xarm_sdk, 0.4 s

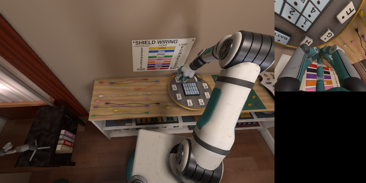R 630 -24 141, 6 32 -95, -2 95 32, 7, tips 0 -12 143, 10 -4 143, 7 8 143, -7 9 143, -10 -4 143. Base. Camera 11 198 864, 52 9 -85, 16 -99 0
arm.set_servo_cartesian([629.8, -23.6, 140.6, 161.5, 3.7, -179.7])
arm.set_gripper_position(39)
arm.move_thumb(0.0, -12.4, 143.0)
arm.move_index(9.9, -3.6, 142.5)
arm.move_middle(7.1, 8.5, 142.9)
arm.move_ring(-7.1, 8.8, 143.1)
arm.move_little(-10.3, -3.8, 142.8)
base.move(0.0, 0.0, 0.0)

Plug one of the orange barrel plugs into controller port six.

arm.set_servo_cartesian([582.4, -101.1, 137.3, 146.5, 0.8, -185.4])
arm.set_gripper_position(0)
arm.move_thumb(0.0, 1.6, 134.0)
arm.move_index(-12.2, 4.5, 125.3)
arm.move_middle(-8.0, -9.6, 125.7)
arm.move_ring(7.9, -10.3, 125.0)
arm.move_little(11.7, 4.2, 124.7)
base.move(0.1, -0.2, 0.0)
